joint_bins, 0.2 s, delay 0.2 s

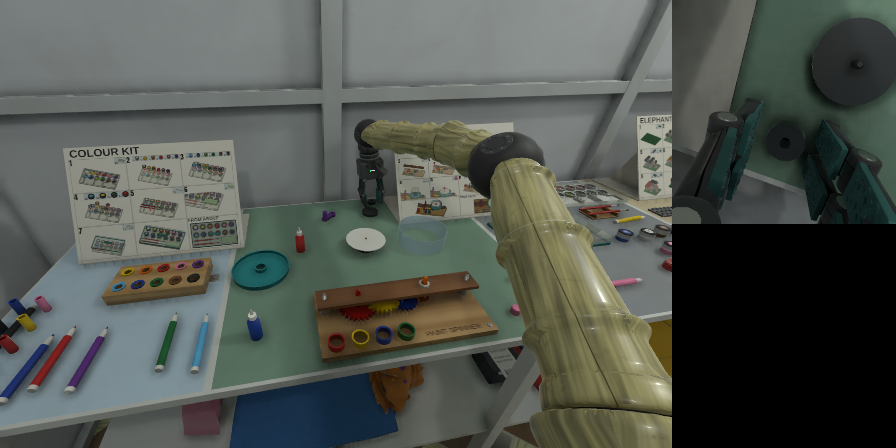R joints 109 24 51 48 -62 -82 17, 1007 -339 823, 0 -12 -99, 2 99 -12, 44. Torso joints 435. Base. Camera 138 -20 1305, 82 -18 -54, -21 -98 0

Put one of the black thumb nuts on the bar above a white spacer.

128 128 128 129 128 128 128 10 128 128 128 128
